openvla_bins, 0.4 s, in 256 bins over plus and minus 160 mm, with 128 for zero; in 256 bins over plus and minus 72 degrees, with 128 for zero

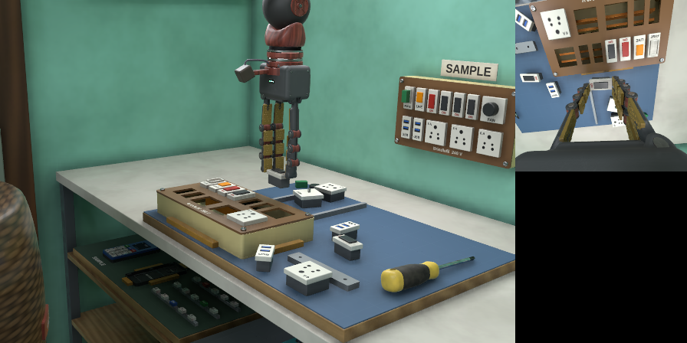R 44 -15 1083, -2 97 25, -53 -22 82, 47. Camera 380, 2 -97 -25

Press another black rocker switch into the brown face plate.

107 132 110 127 204 147 73
